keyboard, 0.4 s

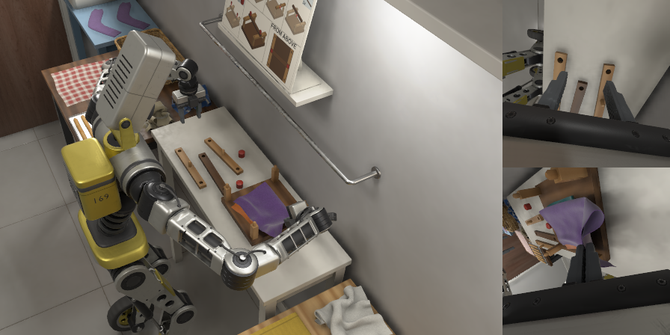R 137 1365 1145, -33 74 59, 35 68 -65, 2. L -206 1343 1626, -1 100 -1, 88 1 48, 55. Base. Camera 1485, 1 70 71, 100 -1 0

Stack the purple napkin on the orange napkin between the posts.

R> a12 r21 w20 k9 l5 x2
